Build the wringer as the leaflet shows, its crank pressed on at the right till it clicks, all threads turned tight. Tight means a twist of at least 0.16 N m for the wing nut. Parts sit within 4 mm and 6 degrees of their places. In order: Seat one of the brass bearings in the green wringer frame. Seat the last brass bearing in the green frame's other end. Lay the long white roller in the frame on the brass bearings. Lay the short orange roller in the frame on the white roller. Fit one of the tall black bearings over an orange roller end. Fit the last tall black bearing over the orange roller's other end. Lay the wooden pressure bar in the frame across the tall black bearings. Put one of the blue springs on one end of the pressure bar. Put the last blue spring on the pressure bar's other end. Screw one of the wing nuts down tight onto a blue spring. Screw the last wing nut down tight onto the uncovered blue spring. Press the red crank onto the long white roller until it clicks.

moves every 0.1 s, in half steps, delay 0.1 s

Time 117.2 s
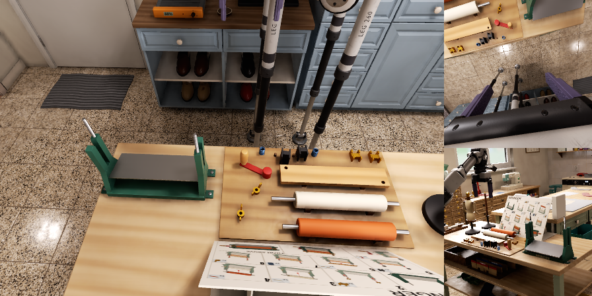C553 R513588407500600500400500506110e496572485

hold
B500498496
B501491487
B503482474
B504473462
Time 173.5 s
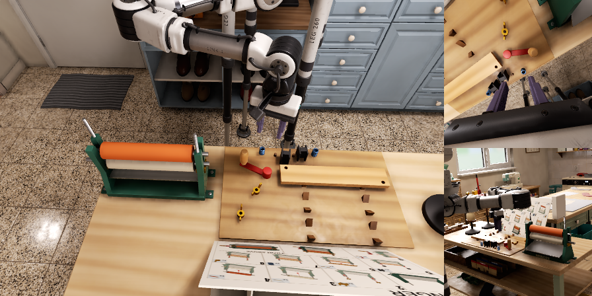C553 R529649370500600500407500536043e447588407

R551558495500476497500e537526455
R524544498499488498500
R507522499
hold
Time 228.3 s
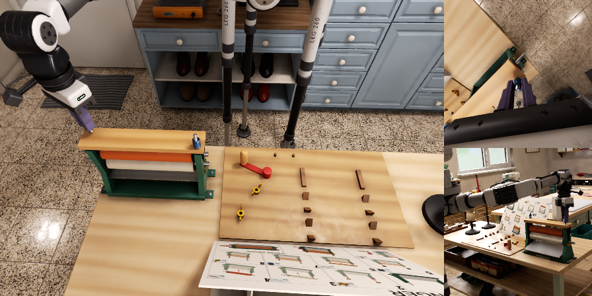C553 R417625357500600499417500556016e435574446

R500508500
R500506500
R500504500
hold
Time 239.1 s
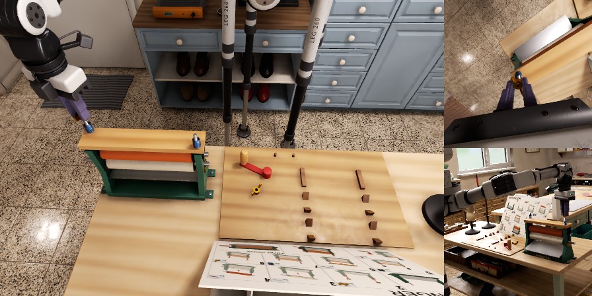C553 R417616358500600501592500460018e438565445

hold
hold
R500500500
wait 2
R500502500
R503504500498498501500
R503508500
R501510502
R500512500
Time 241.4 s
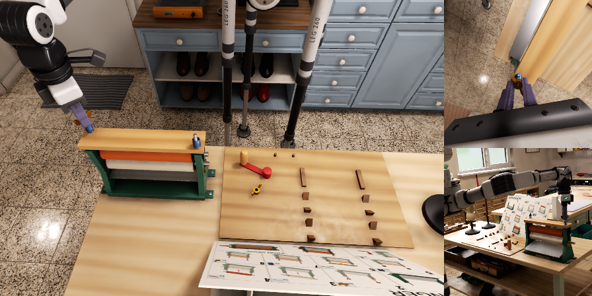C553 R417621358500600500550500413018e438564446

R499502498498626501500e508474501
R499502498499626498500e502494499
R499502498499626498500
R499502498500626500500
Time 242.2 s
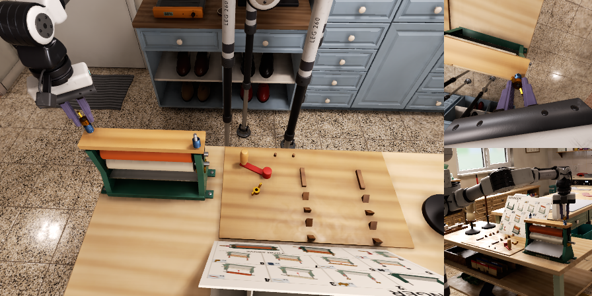C553 R417621358500600500405500468018e439560445

R499502498500626500500
R499502498500628500500
R499502498500628500500e498506504
R499502498498626501500
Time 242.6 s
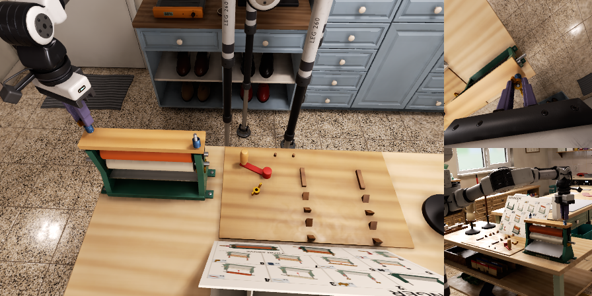C553 R417621358500600500415500553018e439560445

R500502497497626500500
R500502497499626498500e500500500
R500502497499626498500
R500502497500626500500
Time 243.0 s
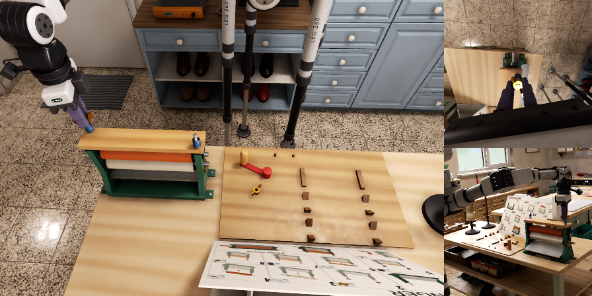C553 R417621358500600500487500599018e439560446

R499502498500626500500e498506501
R499502498500626500500
R500502497497626500500
R500502497498626501500
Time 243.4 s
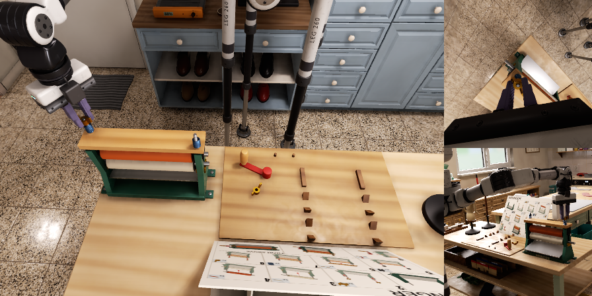C553 R417621358500600500568500573018e439561445

R500502497500618500533e509478498
R500502497500578500500
hold
hold
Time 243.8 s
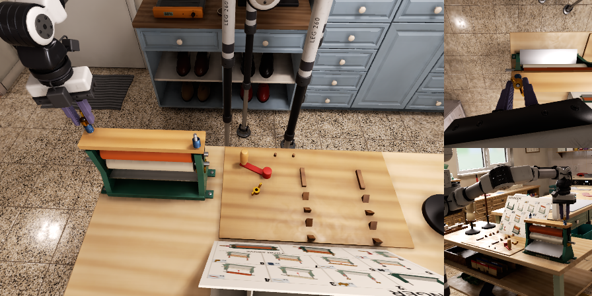C553 R417621357500600500599500514027e440557445

hold
hold
R500498500500492500500
R500500500500452500500
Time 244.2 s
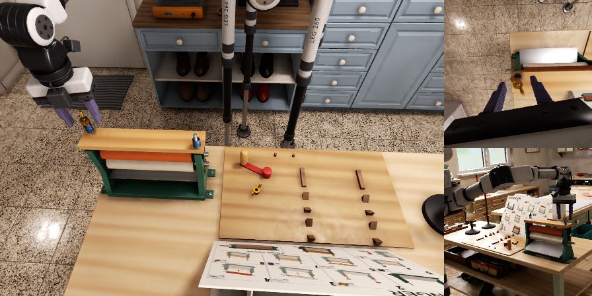C553 R417621357499600500599501515051e440557445

R498500501500406500500e494516505
R498502501500380500500
R500500500500374500500e493522504
R500500500500374500500
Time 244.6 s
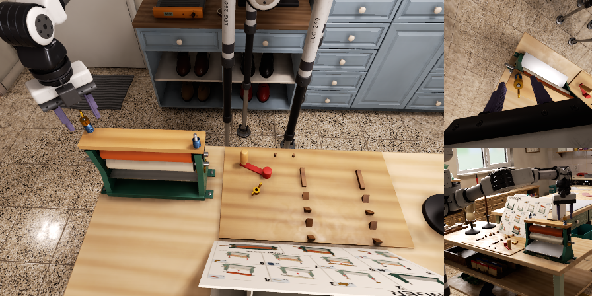C553 R417621357500600499570501571051e439560445

R500500500500374500500e494520502
R500502500500374500500
R500500500501374502500e496518501
R500500500500374500500
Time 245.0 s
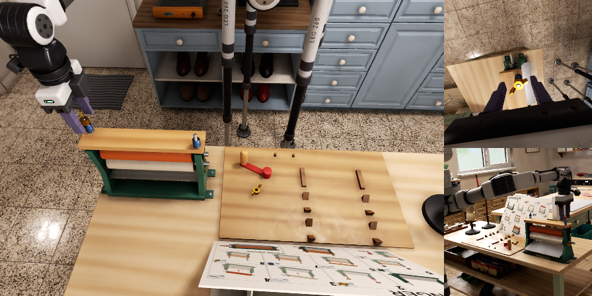C553 R417621357500600499489501599051e437565446

R500500500500374500500e497514503
R501502502500374500500
R500500500500374503500e497512500
R500500500501374502500
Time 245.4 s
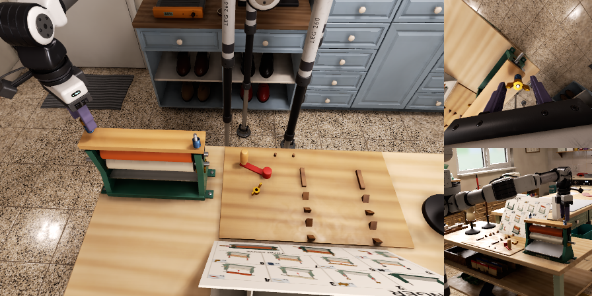C553 R417621357500600499416500555051e436569446

R500500500501374502500e497514500
R500500500500374500500
R500500500500374500500e498508501
R500502500500374500500
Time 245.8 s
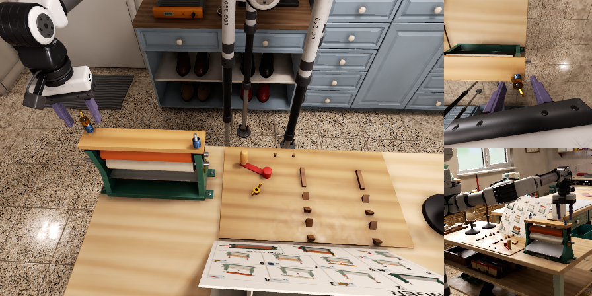C553 R417621357500600499405499470051e436572446

R500500500501382502460
R500500500500422500460e499506498
R500500500500468500460
R500500500500494500467
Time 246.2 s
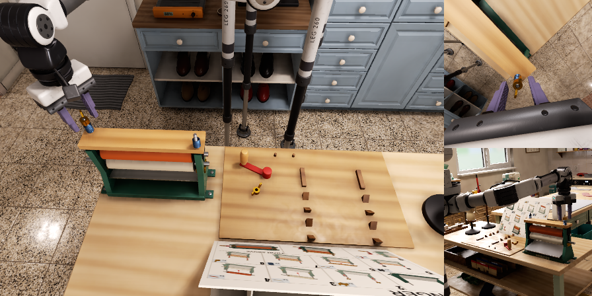C553 R417621357500600499444499417035e435574446

hold
hold
R500500500
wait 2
R500500500500550500500
R500500500500598500500e502490499
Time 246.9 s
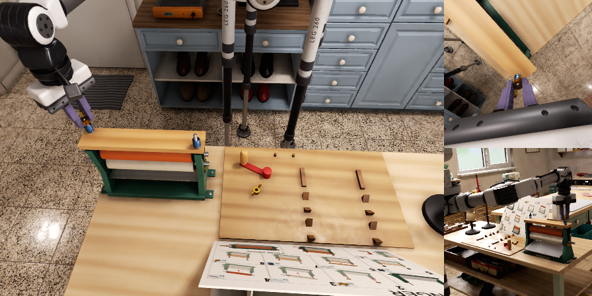C553 R417621358500600499445499417018e435574446

R500500500500624500500
R499500498500626500500e503486500
R499500498500626500500
R499500498500626500500e504482502
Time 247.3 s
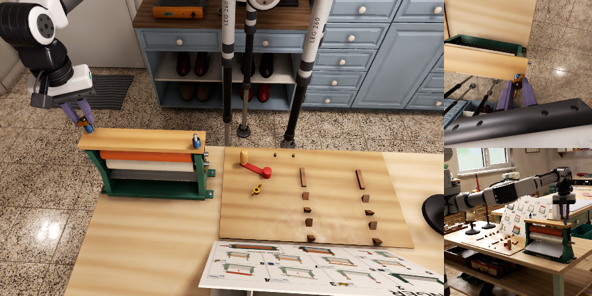C553 R417621358499600499402499478018e436572446

R499500498500626500500
R499500498500628500500e505480503
R499500498499626498500
R499500498499626498500e505480503
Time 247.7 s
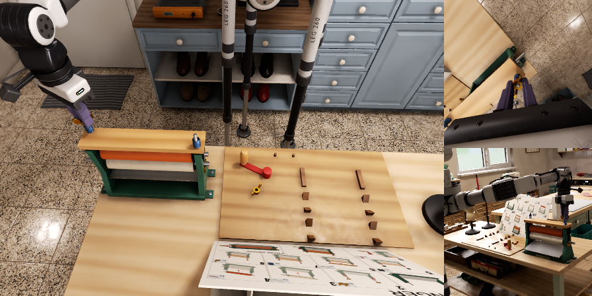C553 R417621358499600500421500562018e436569446

R499500498500626500500
R499500498500628500500e506478500
R499500498498626501500
R499500498498626501500e507476499
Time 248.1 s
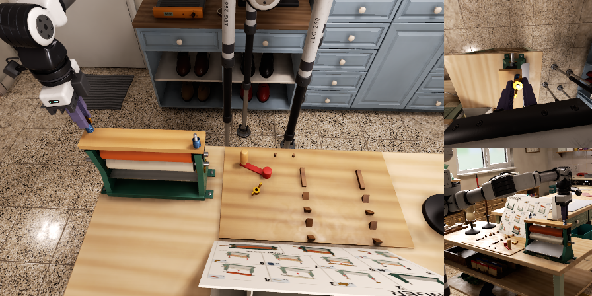C553 R417621358500600500498500600018e437565446

R499500498500626500500
R499500498500626500500e509476498
R500500497498626501500
R500500497498618501533e509474498
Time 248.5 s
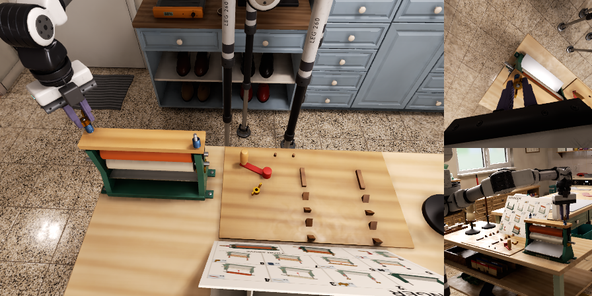C553 R417621358500600500576500565018e439561445

R500500497497578500500
R499500498500532500500
R500500500500506500500
hold
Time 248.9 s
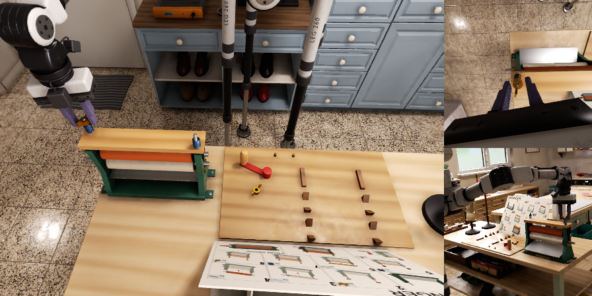C553 R417621357500600500599500514038e440558445

hold
R500500500500492500500
R500500500500450500500
R500500500500406500500e494516502
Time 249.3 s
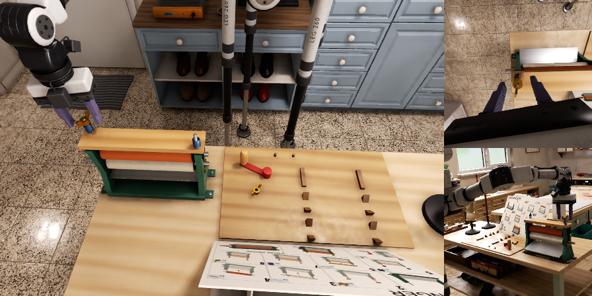C553 R417621357500600500599501515051e440558445

R498500501500380500500
R500500500500374500500e493522501
R500502500500374500500
R500500500501374502500e494520502
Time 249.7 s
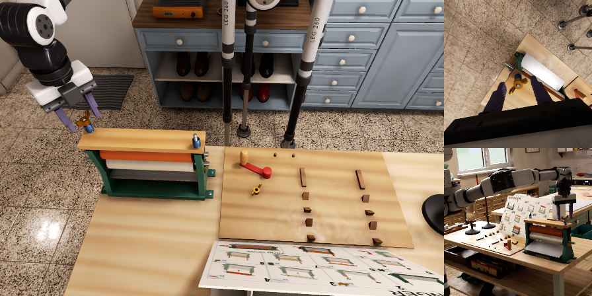C553 R417621357500600499562501578051e438562446

R500500500501374502500
R500500500500374500500e496516501
R500502500500374500500
R498500501500374500500e496516498
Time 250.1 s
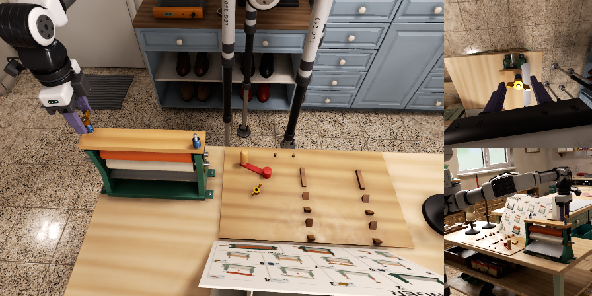C553 R417621357499600499479500598051e437567446

R500500500500374500500
R500500500500374500500e497514500
R501502502501374502500
R500500500500374503500e497512500
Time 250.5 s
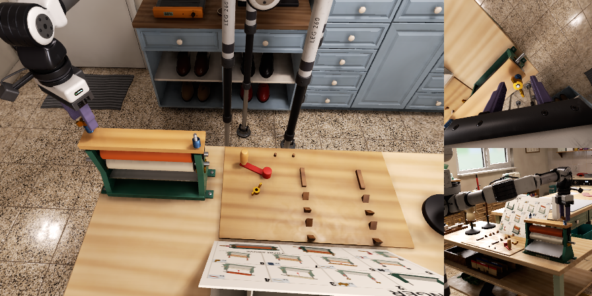C553 R417621357500600499411500546051e436570446

R500500500500374500500
R500500500500374500500e498510501
R500500500500374500500
R500500500501374502500e499510498
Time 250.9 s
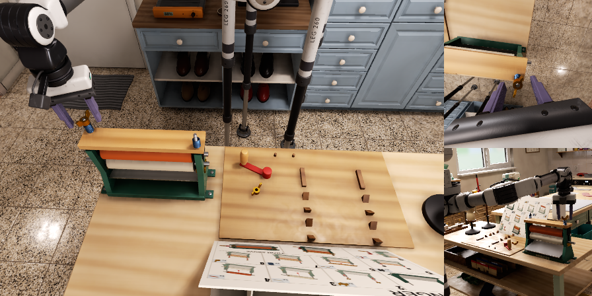C553 R417621357500600499408499460051e436573446

R500500500501374502500e499510498
R500500500500374500500
R500500500500374500500e499508498
R500502500500374500500
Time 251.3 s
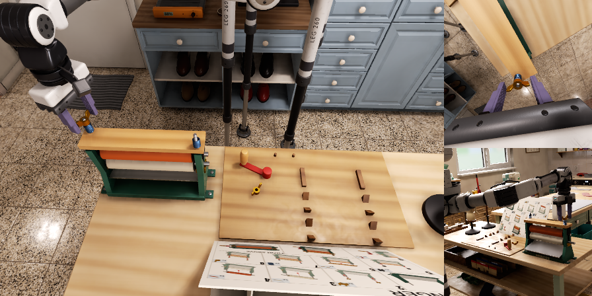C553 R417621358499600500473499404051e435576446

R500500500500374500500e500504500
R500500500500374500500
R500500500498374501500e498508501
R500500500500380500460
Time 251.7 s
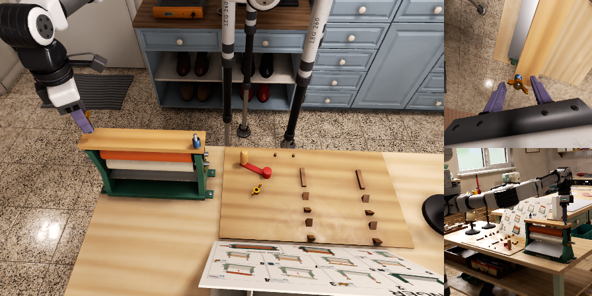C553 R417621357500600500557500418051e435577445

R498500501500422500460
R500500500500468500460
hold
R500500500500500500468
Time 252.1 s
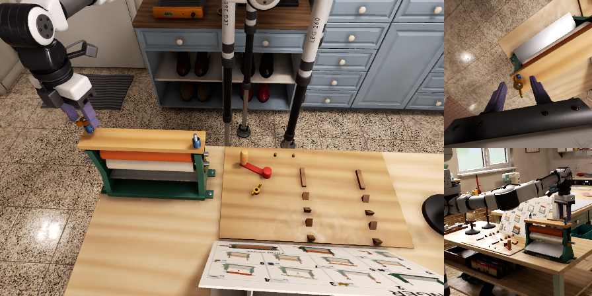C553 R417621357500600499592500462041e435579445

hold
hold
hold
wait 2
R500500500500550500500e501490502
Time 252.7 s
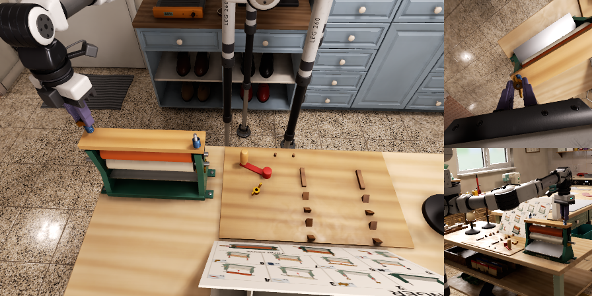C553 R417621357500600499592500462018e435579445

R500500500500598500500
R500500500500624500500e501488502
R500500500500626500500
R500500500500626500500e501488502
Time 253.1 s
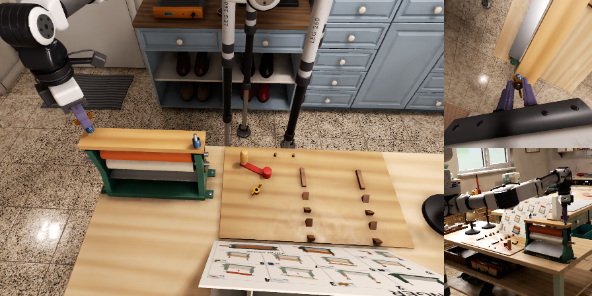C553 R417621357500600499550500414018e435577445

R500500500500626500500
R500500500500626500500e501490502
R500500500500626500500e502488499
R500500500499626498500e501486502
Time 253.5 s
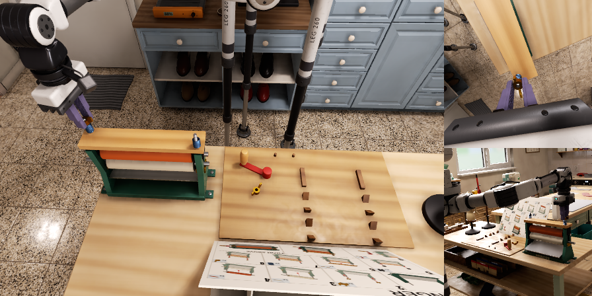C553 R417621357499600500465499406018e435576446

R500500500499626498500
R500500500500626500500e502490499
R500500500500626500500e503484500
R500500500500628500500
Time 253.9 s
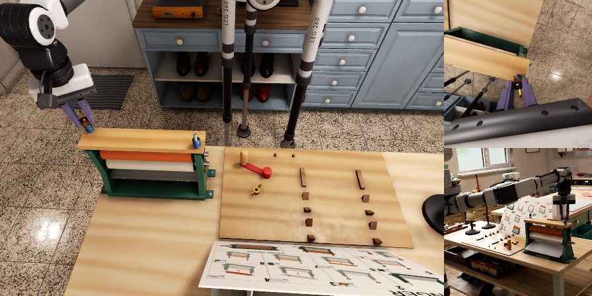C553 R417621357499600500405499467018e435573446

R500500500500628500500e503484500
R500500500499626498500
R500500500499626498500e504482502
R499500498500626500500
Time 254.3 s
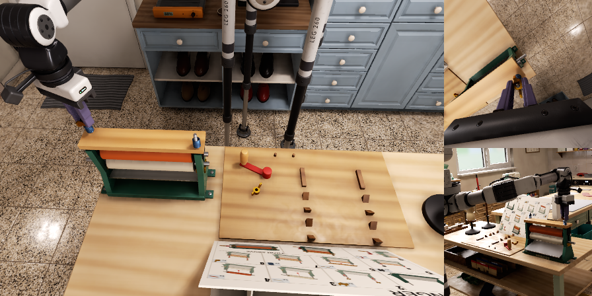C553 R417622358499600499415500553018e436571446

R499500498500626500500e506480500
R499500498499626498500
R499500498499626498500e506478500
R499500498500626500500
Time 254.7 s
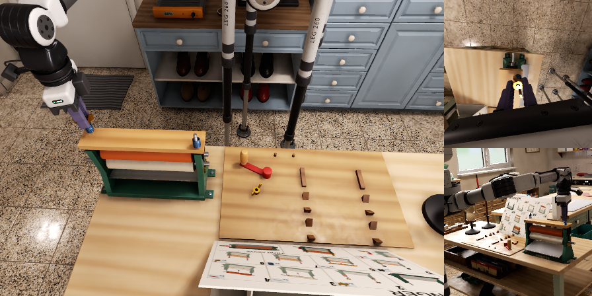C553 R417622358500600500487500599018e437567446

R499500498500626500500e507476499
R500500497500626500500
R500500497500626500500e507478499
R500500497498626501500
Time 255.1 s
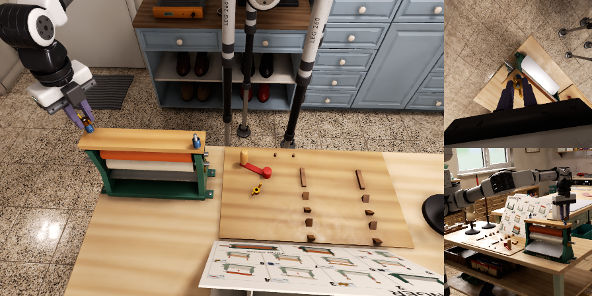C553 R417622358500600500568500573018e438563446

R500500497498618501533e509476498
R500500497500578500500
R500500497500532500500
hold
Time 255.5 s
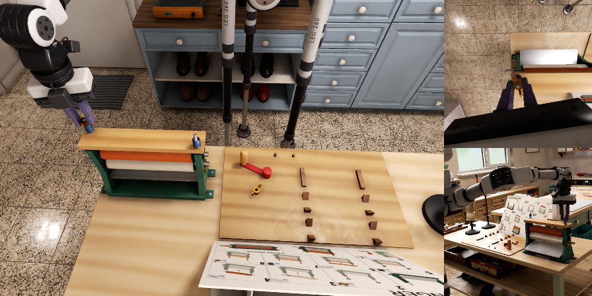C553 R417622358500600500599500514018e440559445

hold
hold
hold
hold
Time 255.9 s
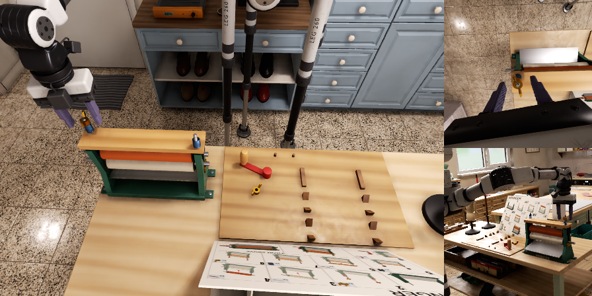C553 R417622357499600500599501514051e440559445

R498500501500492500500
R498500501500452500500
R500500500500406500500e494516505
R500500500500380500500
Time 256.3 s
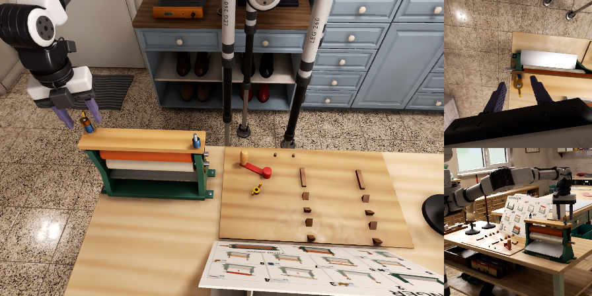C553 R417622357499600500594501535051e439560445

R500500500500374500500e493522504
R500502500500374500500
R500500500500374500500e495518504
R500500500500374500500
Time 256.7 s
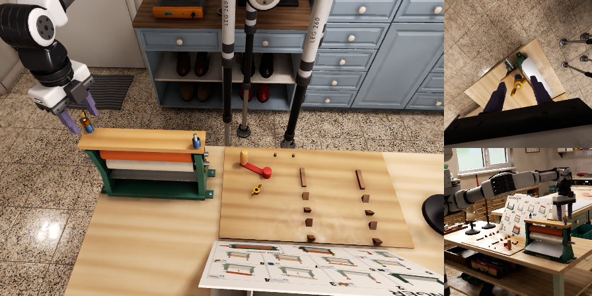C553 R417622357500600499533501594051e438564446

R500500500501374502500e496516498
R500500500500374500500
R500500500500374500500e497512500
R500500500500374500500
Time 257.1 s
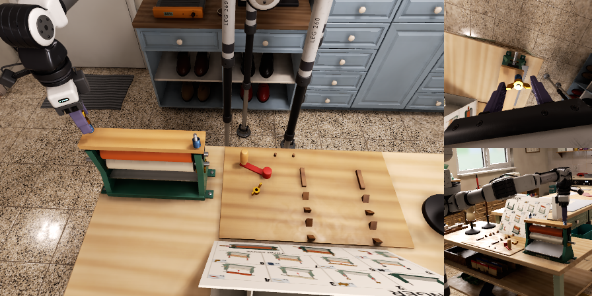C553 R417622357500600499448501585051e437568446

R500500500501374502500e497516500
R500502500500374500500e497516500
R500500500500374500500
R501500502500374500500e497512500
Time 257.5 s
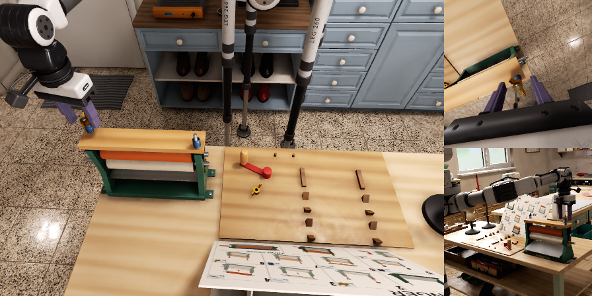C553 R417622357500600499401500514051e436571446

R500500500501374502500
R500500500498374501500e497512500
R500502500500374500500
R498500501500374500500e500506503
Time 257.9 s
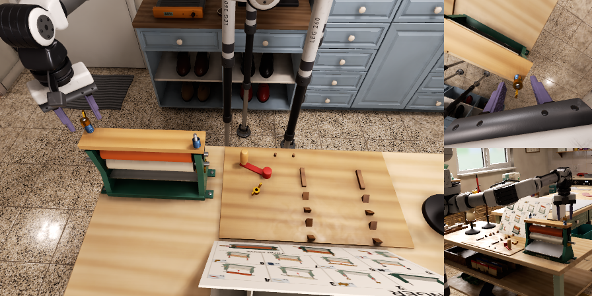C553 R417622357500600499426499432051e435574446

R500500500500374500500
R500500500498374501500e499504498
R500500500498374501500
R500500500501374502500e500506500
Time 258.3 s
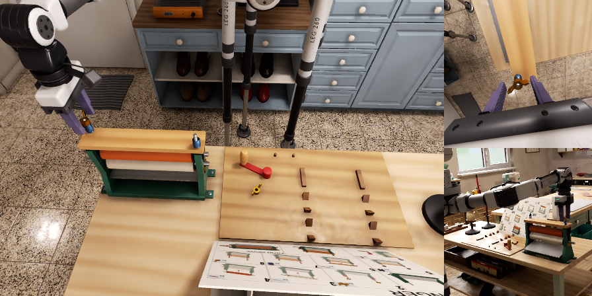C553 R417622357500600499506499400051e435576446

R500500500501374502500
R500500500500374500500e499506496
R500500500500382500460
R500500500500422500460
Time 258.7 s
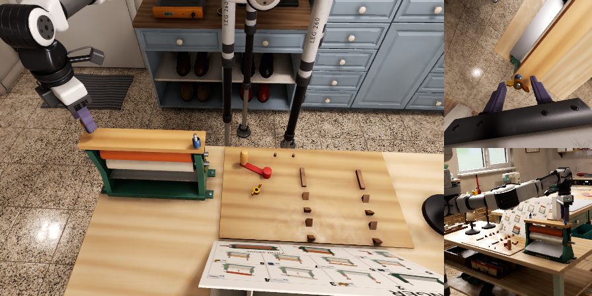C553 R417622357500600500581500441051e435578445

R500500500500468500460
R500500500500494500500
hold
R500500500500500500468
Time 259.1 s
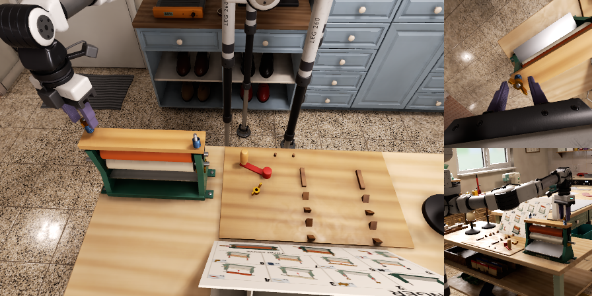C553 R417622357500600500593500462034e435579445

hold
hold
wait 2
R500502500500544500500e501492504
R500502500500588500500
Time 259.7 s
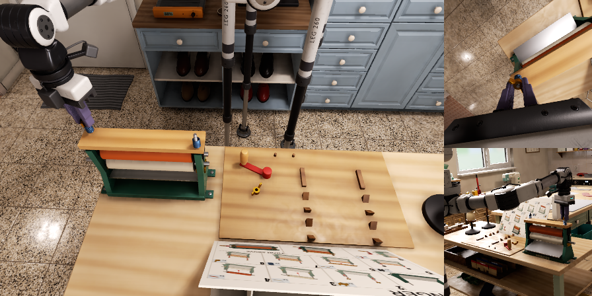C553 R417622357500600500592500462018e435579445

R500502500500610500500e501492504
R500502500500612500500
R500502500500612500500e501492502
R500502500500612500500
